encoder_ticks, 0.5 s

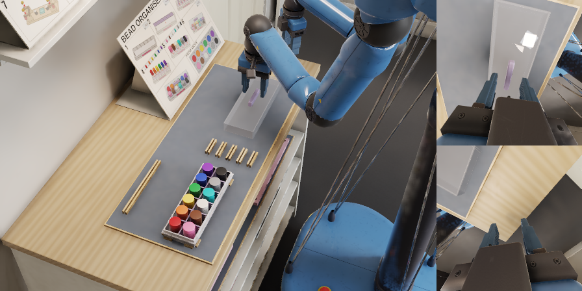R joints 13 -3 111 0 -108 -58, 404 -291 82, 0 0 -100, 70 -71 -1, 46. L joints -37 14 91 0 -104 -53, 434 -47 84, 0 0 -100, -100 -1 0, 46. Torso joints 763. Base. Camera -40 1305 1344, 28 -63 -72, -92 -40 -1
2198,2017,3306,2051,818,1389,46,1631,2206,3078,2046,861,1445,46,763,0,0,2048

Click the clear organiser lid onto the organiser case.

2197,2016,3309,2049,821,1390,46,1633,2205,3061,2046,880,1444,46,763,0,0,2048
